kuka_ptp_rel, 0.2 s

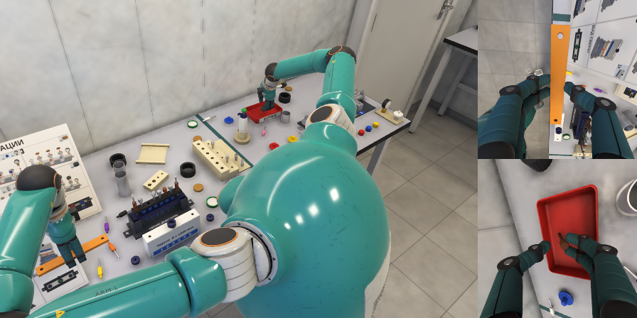R joints 66 95 -88 79 82 -41 -138, 458 -675 56, 30 -32 -90, -79 43 -43, 21, tips 0 -19 145, 12 20 147, -12 18 147. L joints 76 87 -57 116 -82 90 28, 402 323 194, 0 0 -100, 94 -34 0, 17, tips 0 17 145, 12 -16 146, -12 -16 147. Torso joints 474. Base. Camera -146 509 924, 38 -63 -67, -84 -55 4

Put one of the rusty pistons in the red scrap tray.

R: PTP_REL {A1 0.06, A2 0.09, A3 0.06, A4 0.06, A5 0.05, A6 -0.11, A7 -0.07}
R: GRIP(26.3)
L: GRIP(2.2)
